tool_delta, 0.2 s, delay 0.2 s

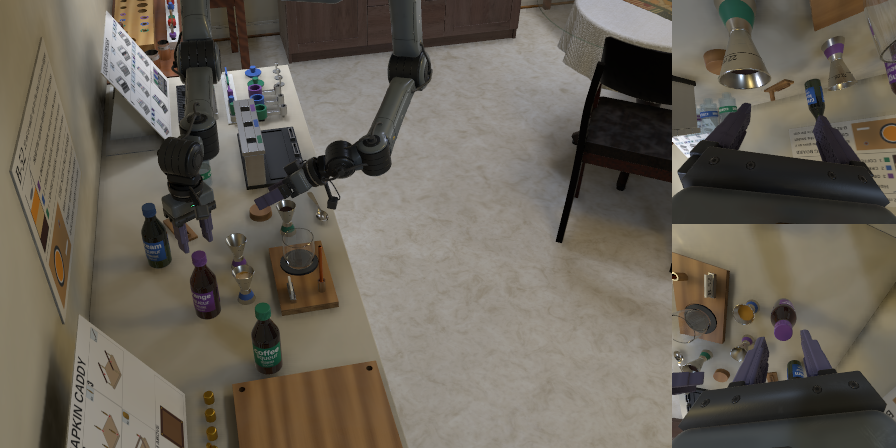R -320 1039 1254, 0 100 0, -78 0 -63, 46. L -192 1121 1512, -85 53 5, -25 -31 -92, 88. Base. Camera 1251, -2 62 78, 100 3 0

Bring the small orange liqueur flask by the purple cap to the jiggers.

R500500503500501500500 L500500500 B500500500
